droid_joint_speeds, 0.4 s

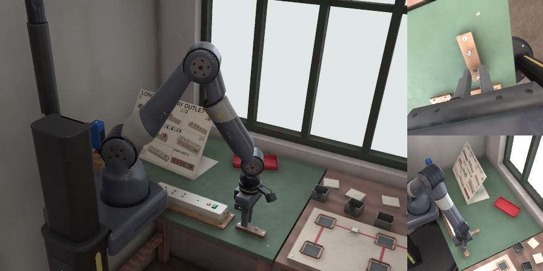R joints 66 45 102 0 33 24, 221 -361 37, 0 0 -100, -100 0 0, 18. Torso joints 576. Base. Camera -793 -747 882, 78 43 -45, 49 -87 3

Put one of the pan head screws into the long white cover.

[0.00, 0.03, 0.00, 0.00, -0.03, 0.00, 0.84, 0.000, 0.000, 0.000, 0.000]
